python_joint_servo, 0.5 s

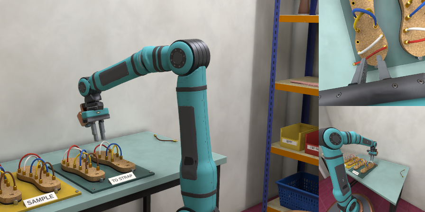R joints -11 1 111 2 83 8, 574 101 103, -27 -2 -96, -5 100 -1, 24. Camera -980 1003 627, 77 -61 -21, -62 -79 1
arm.servo_j([-0.183, 0.016, 1.938, 0.027, 1.456, 0.133])
arm.gripper.move(0.024)

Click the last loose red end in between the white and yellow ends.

arm.servo_j([-0.094, -0.074, 2.023, -0.011, 1.188, 0.898])
